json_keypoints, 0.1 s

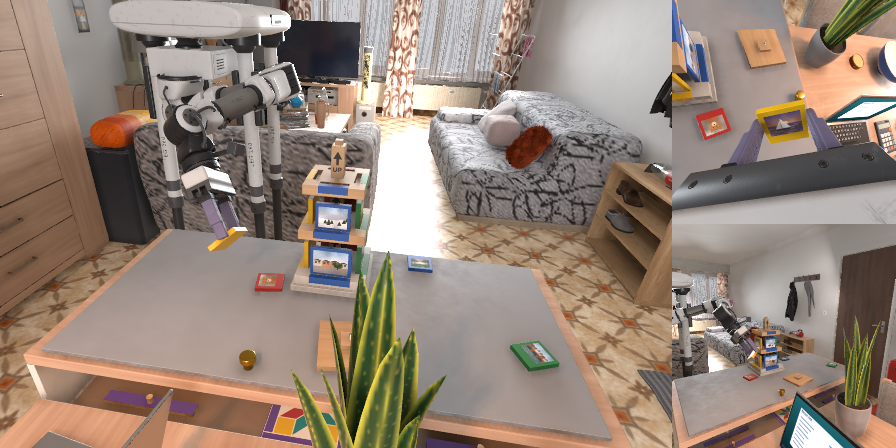R 771 353 199, 41 50 -77, 89 -2 46, 59. Base. Camera 1400 652 568, -88 -13 -46, -17 99 3
{"arm": {"points": [721.6, 293.6, 290.9, 735.6, 353.9, 180.8, 805.4, 352.7, 217.1]}, "base": [0.0, 0.0, 0.000]}

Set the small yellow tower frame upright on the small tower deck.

{"arm": {"points": [721.6, 293.4, 290.9, 740.0, 353.6, 183.2, 801.0, 352.5, 214.9]}, "base": [-52.5, 0.9, -0.004]}
